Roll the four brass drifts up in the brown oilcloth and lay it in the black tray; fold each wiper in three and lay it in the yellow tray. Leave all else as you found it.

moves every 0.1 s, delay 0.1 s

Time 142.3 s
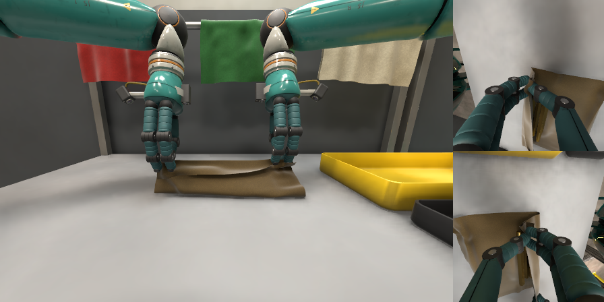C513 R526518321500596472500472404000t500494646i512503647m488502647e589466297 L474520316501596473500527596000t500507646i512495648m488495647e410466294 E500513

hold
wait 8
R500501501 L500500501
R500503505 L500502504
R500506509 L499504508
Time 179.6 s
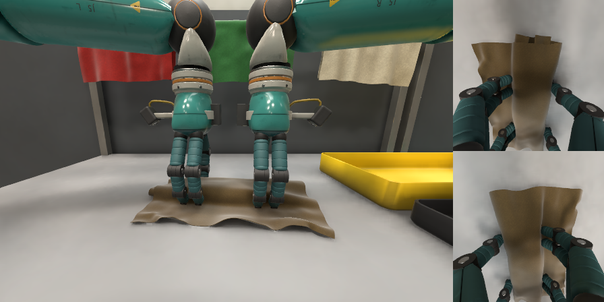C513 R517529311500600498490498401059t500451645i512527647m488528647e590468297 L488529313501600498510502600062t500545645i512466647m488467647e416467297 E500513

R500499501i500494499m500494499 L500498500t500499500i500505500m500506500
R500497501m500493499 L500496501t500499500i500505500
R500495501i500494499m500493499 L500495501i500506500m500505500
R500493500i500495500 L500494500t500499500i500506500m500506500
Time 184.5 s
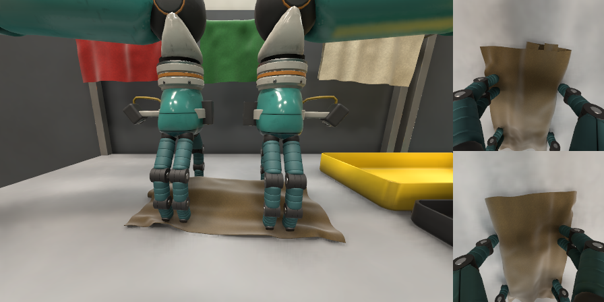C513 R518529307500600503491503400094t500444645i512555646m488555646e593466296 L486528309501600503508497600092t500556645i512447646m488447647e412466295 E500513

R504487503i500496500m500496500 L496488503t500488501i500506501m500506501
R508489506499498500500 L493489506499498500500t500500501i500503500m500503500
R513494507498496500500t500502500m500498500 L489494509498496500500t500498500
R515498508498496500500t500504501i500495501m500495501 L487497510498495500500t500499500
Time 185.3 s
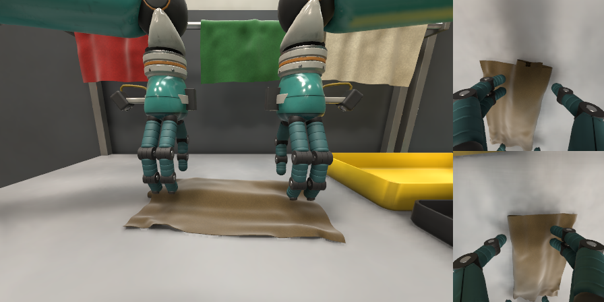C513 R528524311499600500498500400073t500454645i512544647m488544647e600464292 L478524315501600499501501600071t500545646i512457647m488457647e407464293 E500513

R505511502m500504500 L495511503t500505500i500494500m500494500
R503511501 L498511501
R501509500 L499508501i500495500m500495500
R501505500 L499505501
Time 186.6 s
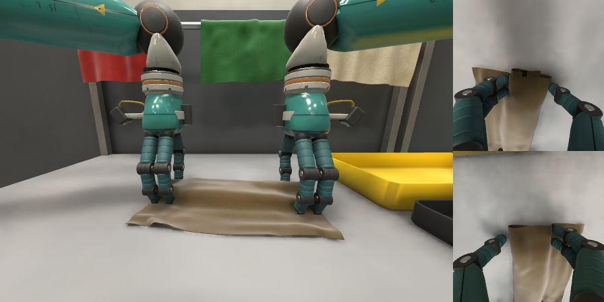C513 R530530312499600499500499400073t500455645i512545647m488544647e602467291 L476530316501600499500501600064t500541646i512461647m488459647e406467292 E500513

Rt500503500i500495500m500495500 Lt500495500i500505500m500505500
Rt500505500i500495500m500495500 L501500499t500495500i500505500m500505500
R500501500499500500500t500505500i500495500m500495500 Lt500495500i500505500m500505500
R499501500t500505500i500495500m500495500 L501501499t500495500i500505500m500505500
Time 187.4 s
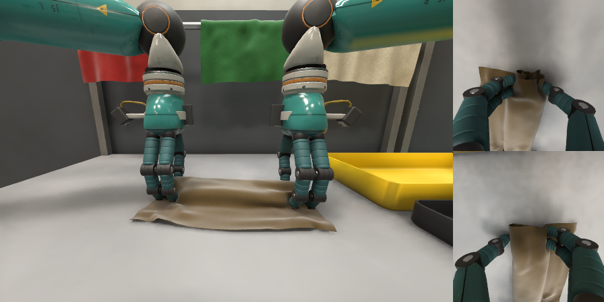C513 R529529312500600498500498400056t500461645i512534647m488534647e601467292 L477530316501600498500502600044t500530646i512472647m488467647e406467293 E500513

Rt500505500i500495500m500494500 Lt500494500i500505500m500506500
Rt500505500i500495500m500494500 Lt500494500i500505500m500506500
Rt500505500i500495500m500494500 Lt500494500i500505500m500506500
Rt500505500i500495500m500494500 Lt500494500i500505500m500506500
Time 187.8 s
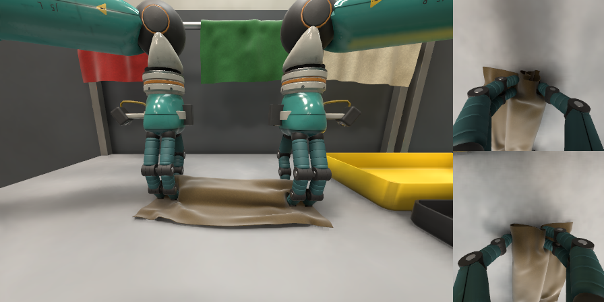C513 R529529312499600498500498400044t500466645i512528647m488527647e601467292 L477530315501600498500502600029t500522646i512478647m488474647e406467293 E500513

Rt500505500i500495500m500494500 Lt500494500i500505500m500506500
Rt500505500i500495500m500494499 Lt500494500i500505500m500506500
Rt500505500i500495500m500493499 Lt500494500i500505500m500507499
Rt500505500i500495500m500493499 Lt500494500i500505500m500507499
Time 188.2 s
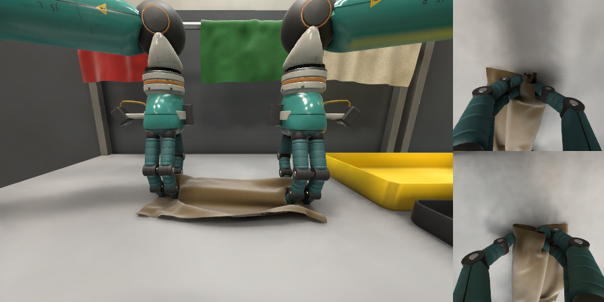C513 R529529312499600498500498400035t500470645i512523647m488523647e601467292 L477530315501600498500502600018t500516646i512483647m488479647e406467293 E500513

Rt500505500i500495500 Lt500494500i500505500m500507500
Rt500505500i500495500m500495500 Lt500494500i500505500m500506500
Rt500505500i500495500m500495500 Lt500494500i500505500m500506500
Rt500505500i500495500m500495500 Lt500494499i500506500m500507499
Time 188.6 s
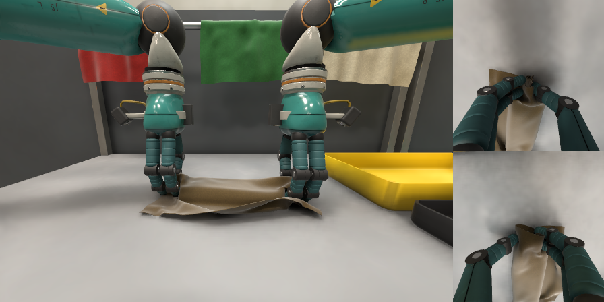C513 R529529312499600498500498400024t500476645i512516647m488518647e601467292 L477529315501600498500502600006t500510646i512489647m488485648e406467293 E500513

Rt500505500i500495500m500494500 L500501501t500493499i500506499m500508499
Rt500505500i500495500m500494500 Lt500493499i500507499m500508499
Rt500505500i500494500m500493499 Lt500498499i500508499m500503499
Rt500505500i500494500m500493499 Lt500494497i500506498m500507497
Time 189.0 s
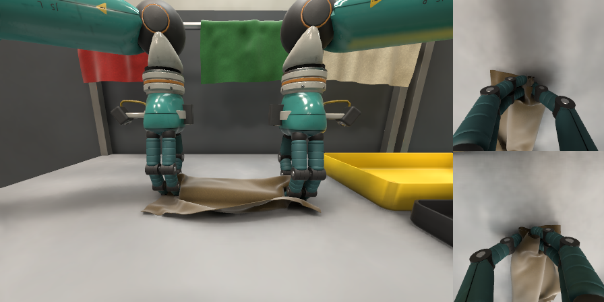C513 R529529312499600498500498400014t500481646i512511647m488514647e601467292 L477529315501600498500502600003t500508647i512490648m488487649e406467293 E500513

Rt500505500i500494500m500493499 Lt500489495i500509496m500510496
Rt500505500i500494500 Lt500482491i500514493m500515494
Rt500505500i500494500m500494500 Lt500475486i500520490m500521491
Rt500505500i500495500m500494500 Lt500472483i500523488m500523489
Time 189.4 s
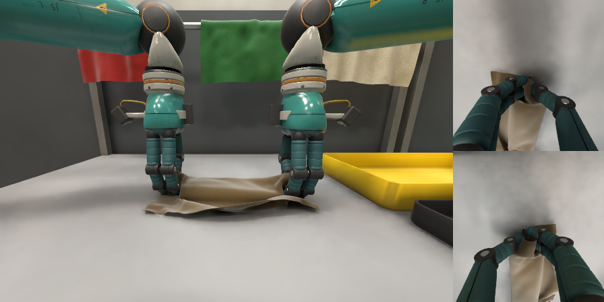C513 R529529312499600498500498400004t500486646i512504647m488509647e601467292 L477529315501600498500502600000t500507646i512491648m488488647e406467293 E500513

Rt500506500m500493499
Rt500507499m500497498
Rt500507499
Rt500506497i500495498m500493497
Rt500514493i500489494m500486495
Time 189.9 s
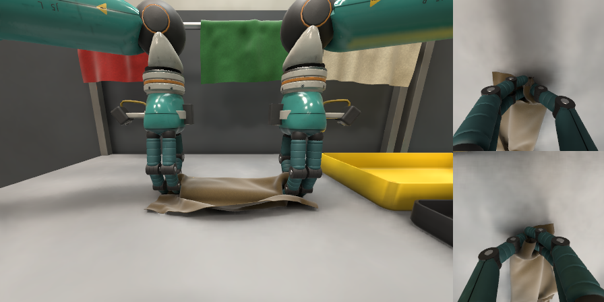C513 R529529312499600498500498400000t500489647i512502648m488508647e601467292 L477529315501600498500502600000t500507646i512491648m488490647e406467293 E500513

Rt500522488i500482490m500480491
Rt500526485i500480488m500478489
R500500500 L500499500
R500497500m500479489 L500497500
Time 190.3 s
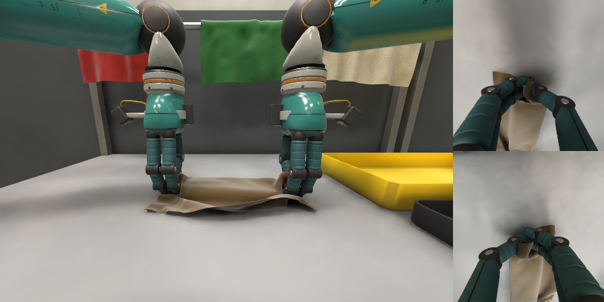C513 R529529312499600498500498400000t500491645i512499646m488505647e601467292 L477529315501600498500502600000t500507646i512491648m488490647e406467293 E500513

R500493501t500524486 L500494500
R500491501 L500491500
R500490500 L501490500
R500490500 L501490500
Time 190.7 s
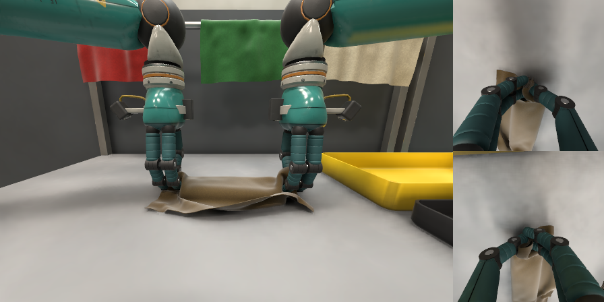C513 R529527312500600497500497400000t500492645i512499646m488505647e601466292 L477527315501600498500502600000t500506646i512492647m488491647e406465293 E500513

R500491501 L500491500
R500492501 L500492500
R499493500 L500494499
L500496499
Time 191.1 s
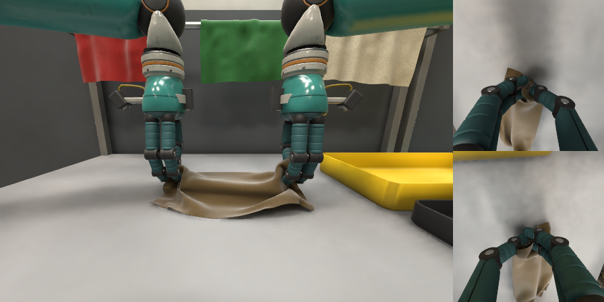C513 R529523312500600497500497400000t500492645i512499646m488505647e601464292 L477523315501600498500502600000t500506646i512492647m488491647e407464292 E500513

R500498500 L500498500
hold
hold
hold
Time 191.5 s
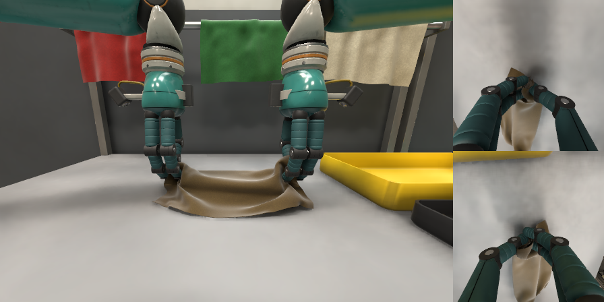C513 R529522312500600497500497400000t500492645i512499646m488505647e600464292 L477522315501600498500502600000t500506646i512492647m488491647e407463292 E500513

hold
hold
hold
hold
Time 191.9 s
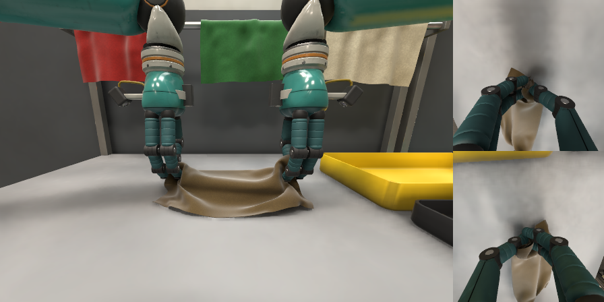C513 R529522312500600497500497400000t500492645i512498645m488505647e600464292 L477522315501600498500502600000t500506646i512492647m488491647e407463292 E500513

hold
hold
hold
hold
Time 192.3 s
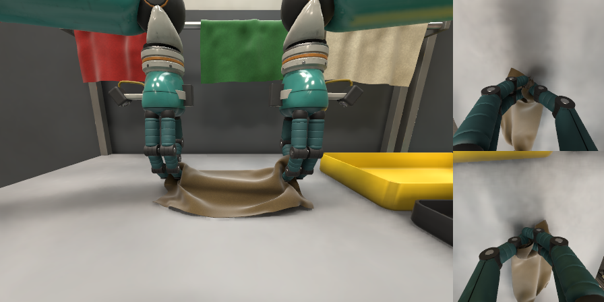C513 R529522312500600497500497400000t500492645i512498645m488505647e600464292 L477522315501600498500502600000t500506646i512492647m488491647e407463292 E500513

hold
hold
hold
hold
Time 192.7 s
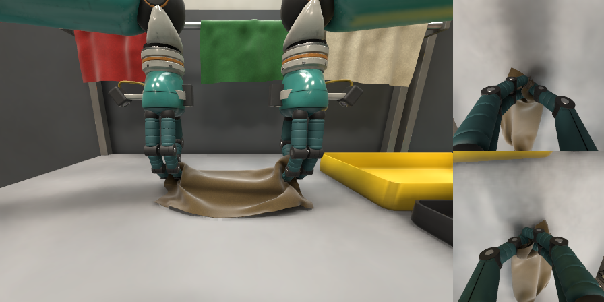C513 R529522312500600497500497400000t500492645i512498645m488505647e600464292 L477522315501600498500502600000t500506646i512492647m488491647e407463292 E500513

hold
hold
hold
hold
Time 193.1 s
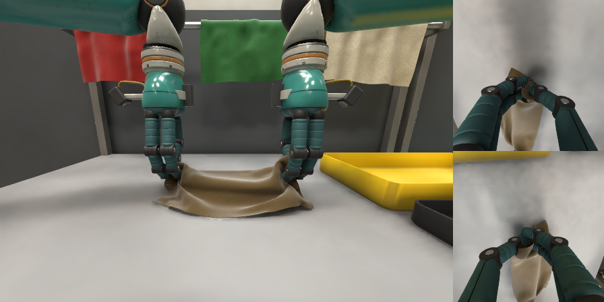C513 R529522312500600497500497400000t500492645i512498645m488505647e600464292 L477522315501600498500502600000t500506646i512492647m488491647e407463292 E500513

hold
hold
hold
hold
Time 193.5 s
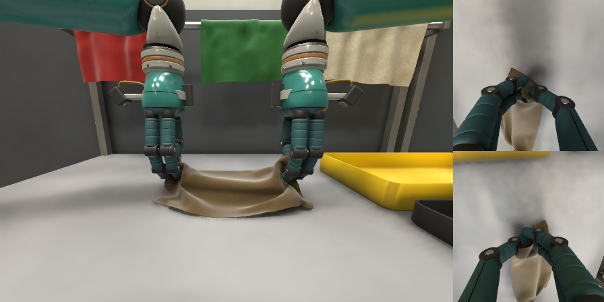C513 R529522312500600497500497400000t500492645i512498645m488505647e600464292 L477522315501600498500502600000t500506646i512492647m488491647e407463292 E500513

hold
hold
hold
hold
hold
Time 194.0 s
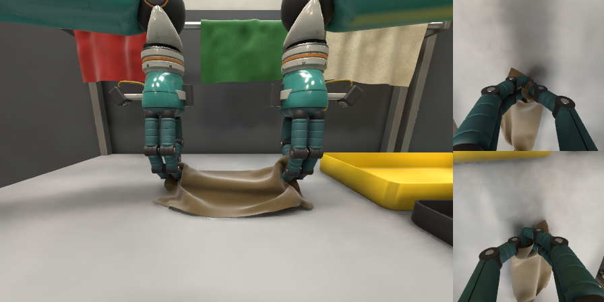C513 R529522312500600497500497400000t500492645i512498645m488505647e600464292 L477522315501600498500502600000t500506646i512492647m488491647e407463292 E500513

hold
hold
hold
hold
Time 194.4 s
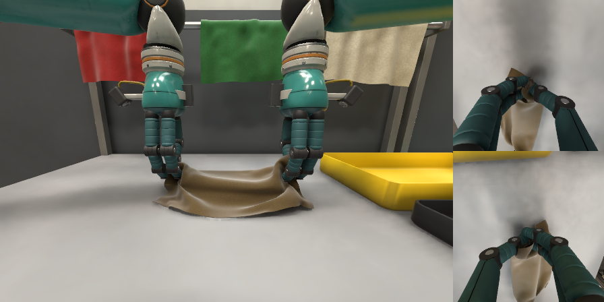C513 R529522312500600497500497400000t500492645i512498645m488505647e600464292 L477522315501600498500502600000t500506646i512492647m488491647e407463292 E500513

hold
hold
hold
hold
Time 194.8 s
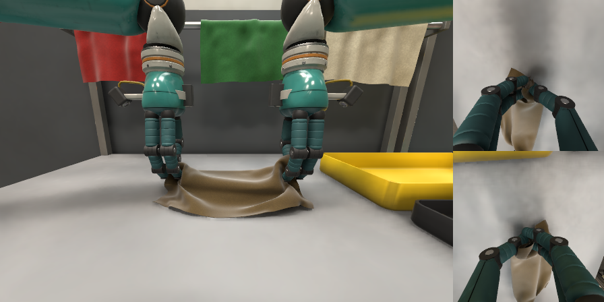C513 R529522312500600497500497400000t500492645i512498645m488505647e600464292 L477522315501600498500502600000t500506646i512492647m488491647e407463292 E500513

hold
hold
hold
R500498500 L500497499
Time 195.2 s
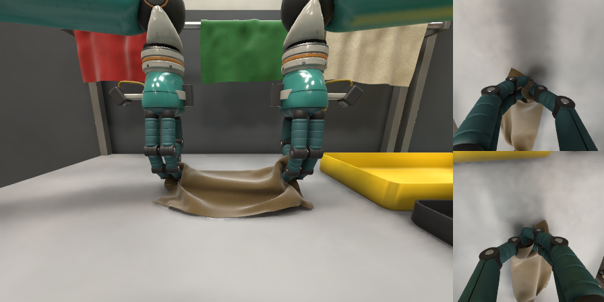C513 R529522312500600497500497400000t500492645i512498645m488505647e600464292 L477522315501600498500502600000t500506646i512492647m488491647e407463292 E500513

R500495500 L500495499
R499493500 L501493500
R499492500 L501492500
R499491500 L501491500
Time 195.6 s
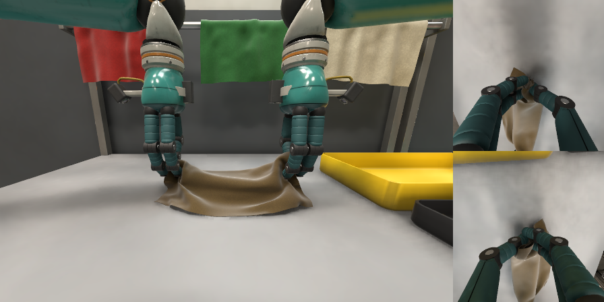C513 R529521312500600498500498400000t500492645i512498645m488505647e600463291 L478521315501600498500502600000t500506646i512492647m488491646e407462292 E500513

R499491501 L500491499
R499490501 L500491499
R500490500 L500491499
R500491500 L501491500
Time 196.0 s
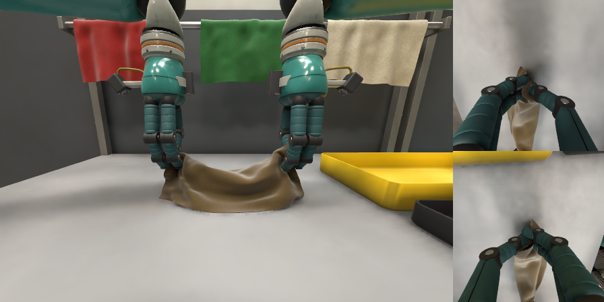C513 R528517313500600497500497400000t500492645i512498645m488505647e600461292 L478517315501600498500502600000t500506646i512492647m488492646e407461292 E500513

R500493500e498494500 L501492500
R500495500e498493500 L500494499
R500496500 L500495499e502495500
R500497500 Le502495500
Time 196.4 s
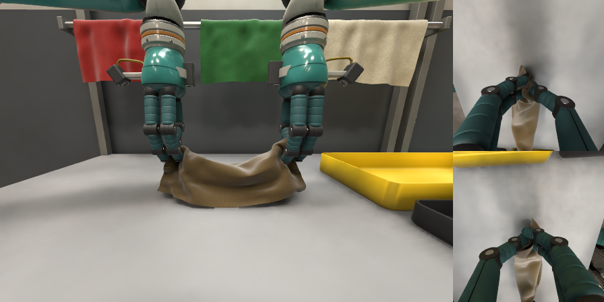C513 R528515313500600497500497400000t500492645i512498645m488505647e599459291 L478515315501600498500502600000t500506646i512492647m488492646e407460292 E500513

hold
hold
hold
hold
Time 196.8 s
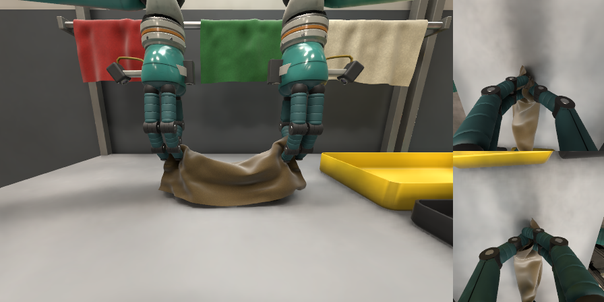C513 R528514313500600497500497400000t500492645i512497645m488505647e599458291 L478514315501600498500502600000t500506646i512492647m488492646e407458292 E500513

hold
hold
hold
R500494499 L499494499
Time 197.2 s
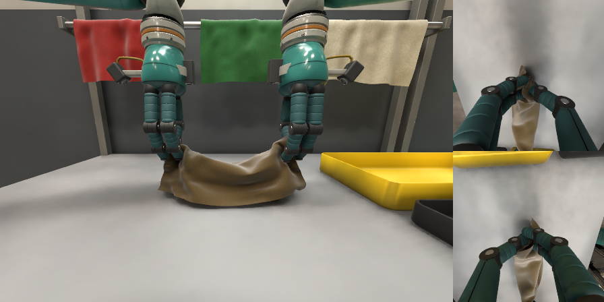C513 R528514313500600497500497400000t500492645i512497645m488505647e599458291 L478514315501600498500502600000t500506646i512492647m488492646e407458292 E500513

R500489499 L500489498
R501484497 L500483496
R501481495 L501481493
R503482492 L502482489
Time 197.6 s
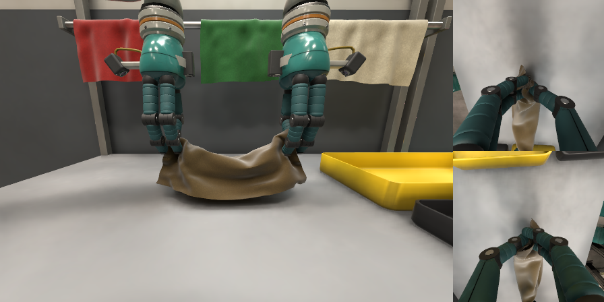C513 R528510312499600497500497400000t500492645i512497645m488505647e600456291 L478509314501600498500502600000t500506646i512492647m488492646e407456292 E500513

R505485489 L504485487
R507487486 L506488485
R509490484 L508490484
R510493484 L510492483
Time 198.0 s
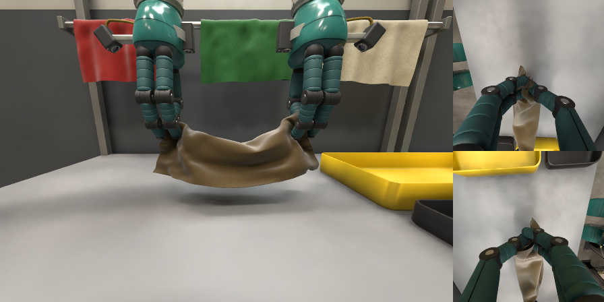C513 R530504308499600498500498400000t500492645i512497645m488505647e602453289 L480504309501600498500502600000t500506646i512492647m488492646e408453291 E500513

R511495484 L511495483
R512496484 L511497483
R512498484 L512497483499500500500
R513498485 L513497484
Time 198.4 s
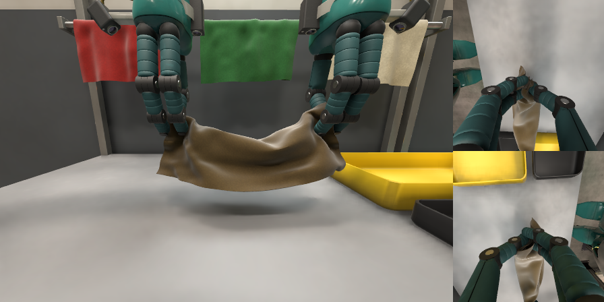C513 R535502301499600498500498400000t500492645i512497645m488505647e607452285 L485502302501600498500502600000t500506646i512492647m488492646e411452293 E500513

R514498486 L513498484
R514498486 L514498485
R514498486 L514498485
R513498488 L513498487
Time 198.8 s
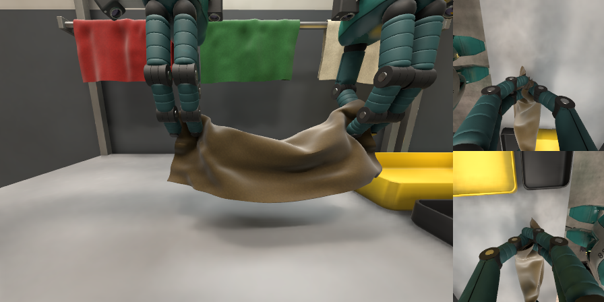C513 R540502295499600498500498400000t500492645i512497645m488505647e613451280 L490502295500600497500503600000t500506646i512492647m488492646e416450294 E500513

R512498490 L511499489
R509499492 L509499492
R506499495 L506499495
R503499497 L503498498
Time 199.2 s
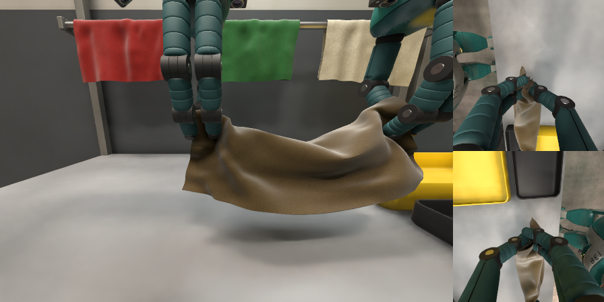C513 R545502290499600498500498400000t500492645i512497645m488505647e618451275 L496502290500600497500503600000t500506646i512492647m488492646e421450296 E500513

hold
hold
hold
hold
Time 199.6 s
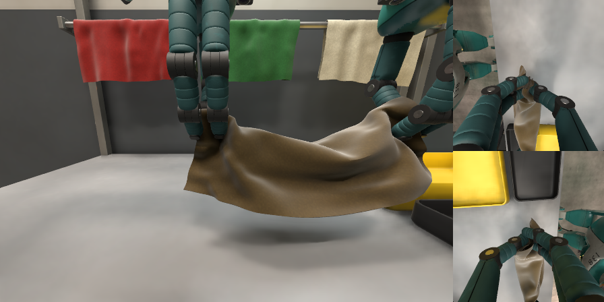C513 R546502290500600498500498400000t500492645i512497645m488505647e619451274 L496502290501600497500503600000t500506646i512492647m488492646e422450296 E500513

hold
hold
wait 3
R505498500 L505498499
R512496499 L511497499
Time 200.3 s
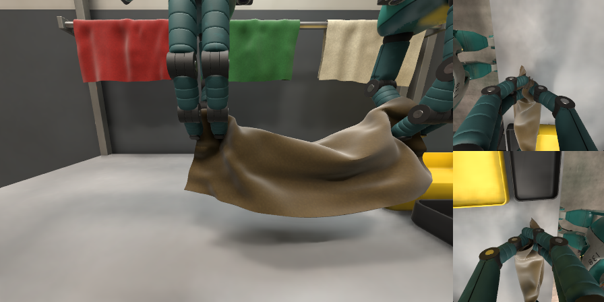C513 R546502290500600498500498400000t500492645i512497645m488505647e619451274 L496502290501600497500503600000t500506646i512492647m488492646e422450296 E500513

R518495499 L517495499e517493502
R521495499 L520495498
R521495499 L519495498
R518496499 L517496499
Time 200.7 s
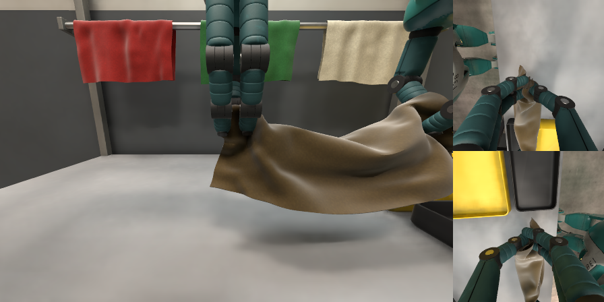C512 R548502289499600498499498400000t500492645i512497645m488505647e618452267 L498502289500600497500503600000t500506646i512492647m488492646e423449297 E500513

R513496499 L513496499
R509497499 L508497499
R505498500 L504497500
hold
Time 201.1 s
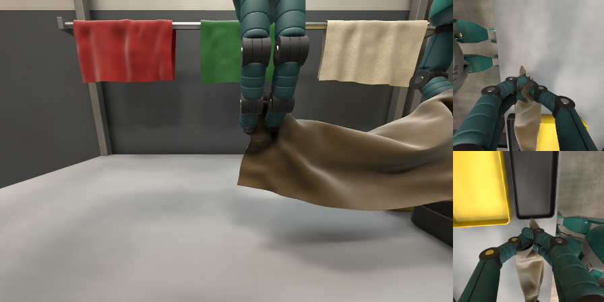C512 R553501288500600497499497400000t500492645i512497645m488505647e622451260 L503501289500600497500503600000t500506646i512492647m488492646e429449298 E500513

hold
hold
hold
B500498500
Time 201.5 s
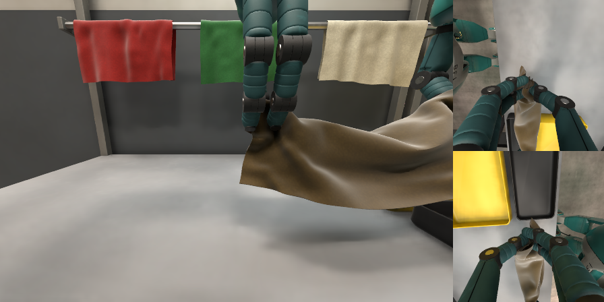C512 R553501289500600497499497400000t500492645i512497645m488505647e622451260 L503501289501600497500503600000t500506646i512492647m488492646e429449298 E500513

B500494500
B500489500
B500485500
B500480500
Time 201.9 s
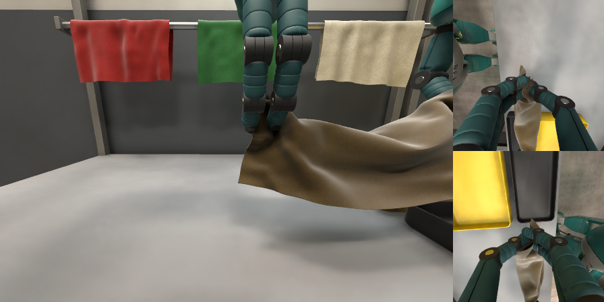C512 R556497290500600497499497400000t500492645i512497645m488505647e625447262 L506497291501600497501503600000t500506646i512492647m488492646e432444300 E500513

B500476500
B500473500
B500470500
B500467500
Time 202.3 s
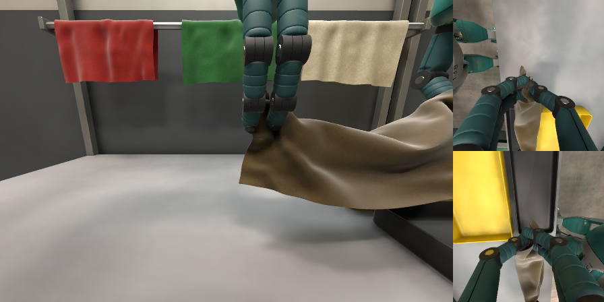C513 R557502289500600497499497400000t500492645i512497645m488505647e624452261 L507502289501600497500503600000t500506646i512492647m488492646e431450298 E500513

B500465500
B500464500
B500463500
B500462500
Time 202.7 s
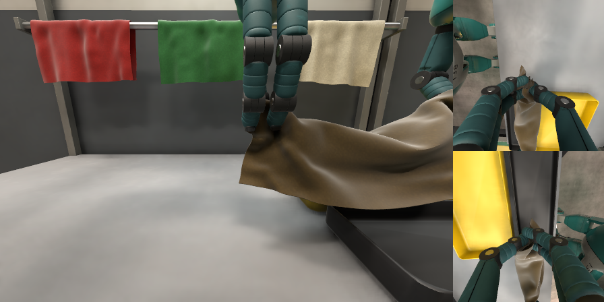C512 R561498289500600497499497400000t500492645i512497645m488505647e630448261 L511498289501600497500503600000t500506646i512492647m488492646e437446299 E500513

B500462500
B500463500
B500465500
B500467500
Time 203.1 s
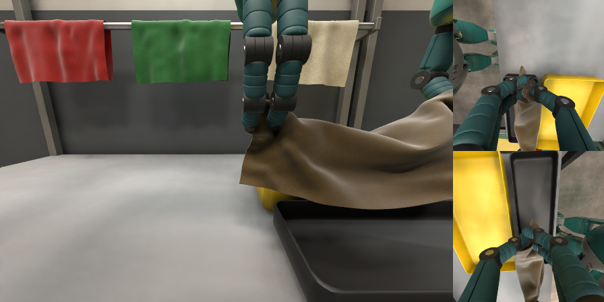C513 R565500288500600497499497400000t500492645i512497645m488505647e633450260 L515500289500600497500503600000t500506646i512492647m488492646e441447298 E500513

B500469500
B500472500
B500476500
B500480500
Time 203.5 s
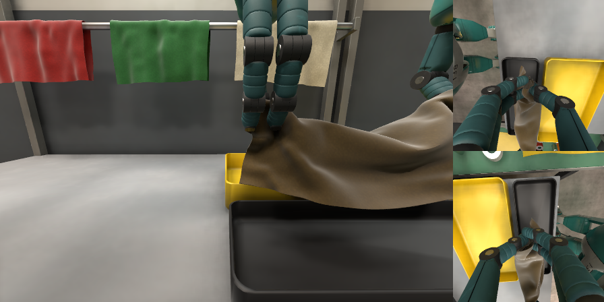C512 R561499290499600497499497400000t500492645i512497645m488505647e629449261 L511499290500600497500503600000t500506646i512492647m488492646e437447299 E500513

B500484500
B500488500
B500493500
hold
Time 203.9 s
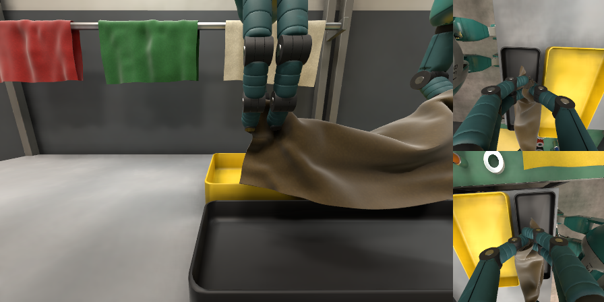C513 R558500288500600497499497400000t500492645i512497645m488505647e626450260 L508500289500600497500503600000t500506646i512492647m488492646e433448298 E500513

hold
hold
hold
hold
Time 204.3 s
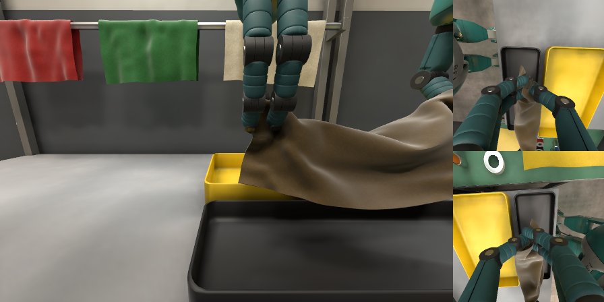C513 R558500288500600497499497400000t500492645i512497645m488505647e626450260 L507500289501600497500503600000t500506646i512492647m488492646e433448298 E500513

L500499500
hold
R499500499 L499500499
R497504498 L497503498
R496508497 L495507497
